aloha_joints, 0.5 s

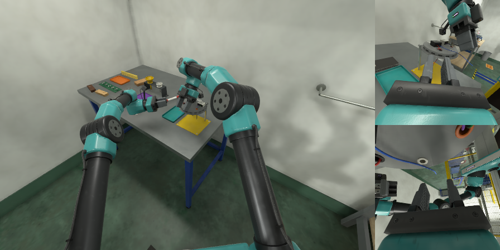R joints -15 56 49 15 96 66, 708 -48 1048, -41 45 -79, -74 -68 0, 40. L joints 1 70 36 79 90 75, 815 51 1017, -4 -99 16, -100 4 2, 20. Camera 53 -9 1508, 74 -8 -67, -10 -99 0
[0.023, 1.228, 0.624, 1.371, 1.576, 1.315, 0.21, -0.265, 0.982, 0.855, 0.258, 1.683, 1.148, 0.43]

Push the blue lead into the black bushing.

[0.022, 1.228, 0.624, 1.371, 1.575, 1.315, 0.21, -0.260, 1.055, 0.771, 0.219, 1.779, 1.032, 0.13]
